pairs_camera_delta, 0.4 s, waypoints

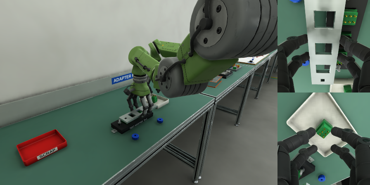R 96 -17 991, 0 92 39, 99 -4 11, 26, tips 18 -21 147, 18 21 147, -18 21 147, -18 -21 146. L 4 87 763, 0 92 40, -71 -28 64, 48, tips 18 32 146, 18 -32 146, -18 -32 146, -18 32 146. Base. Camera 459, 0 -92 -39

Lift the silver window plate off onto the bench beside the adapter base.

R: position x=+0 y=+0 z=-1 grip=+1 thumb thumb_x=+0 thumb_y=+0 thumb_z=+0 index index_x=+0 index_y=+0 index_z=+0 middle middle_x=+0 middle_y=+0 middle_z=+0 ring ring_x=+0 ring_y=+0 ring_z=+0 | L: position x=+40 y=+31 z=-31 rotation rx=-0.7 ry=+0.1 rz=-0.2 grip=-15 thumb thumb_x=+0 thumb_y=-17 thumb_z=-4 index index_x=+0 index_y=+25 index_z=-7 middle middle_x=+0 middle_y=+24 middle_z=-7 ring ring_x=+0 ring_y=-24 ring_z=-6 | base forward=+0 left=+0 turn_left=+0.0
